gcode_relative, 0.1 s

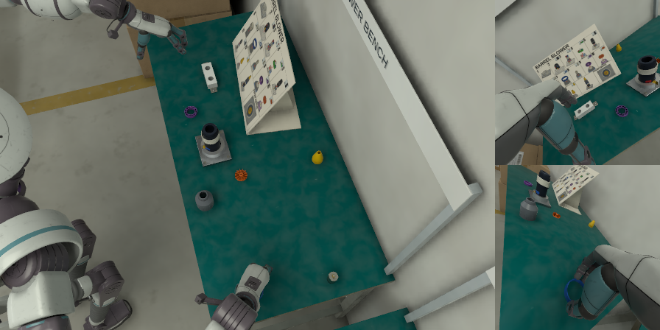R 494 -544 38, 0 -1 -100, 93 37 0, 50, tips 22 20 154, 30 90 155, 6 91 155. L 732 216 195, -1 0 -100, -89 46 1, 119, tips 21 14 152, 30 -128 154, 6 -130 155. Base. Camera 330 -762 1340, 28 36 -89, 78 -63 -2

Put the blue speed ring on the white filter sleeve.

T1 G91 G1 X6.9 Y16.0 Z13.9 A0.0 B0.0 C0.0 S35.7
